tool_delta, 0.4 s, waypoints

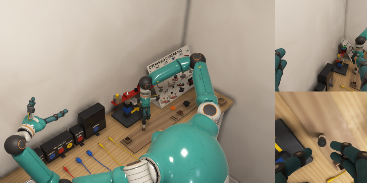R 63 1167 1250, 1 100 0, 24 0 -97, 33, tips 0 -26 145, 12 25 147, -12 25 147. L -360 828 927, 27 7 96, 96 11 -27, 126, tips 0 75 145, 12 -74 147, -12 -74 147. Base. Camera 1297, 1 62 78, 100 -2 0

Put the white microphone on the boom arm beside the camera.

R497500556500500498501t500500500i500500500m500500500 L500501500 B500500500
